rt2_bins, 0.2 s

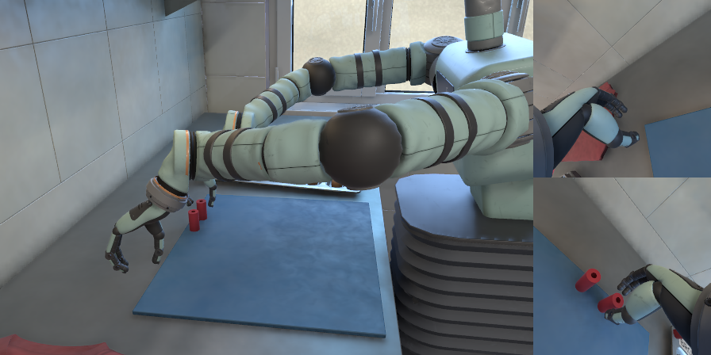R 649 28 808, 0 0 -100, 100 0 0, 38, tips 12 14 105, 17 64 105, 3 64 105. L 644 355 857, 0 0 -100, -89 -46 0, 37, tips 13 -14 104, 18 -64 105, 4 -64 105. Base. Camera 325 947 1270, 16 -91 -39, -98 -17 -1

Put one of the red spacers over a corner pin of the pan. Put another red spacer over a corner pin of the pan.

0 128 128 125 128 128 128 161 128 133 127 128 126 128 128 125 128 128 128 128 128 128 128 137 128 128 128 128 128 128 128 128 128 128 128 128
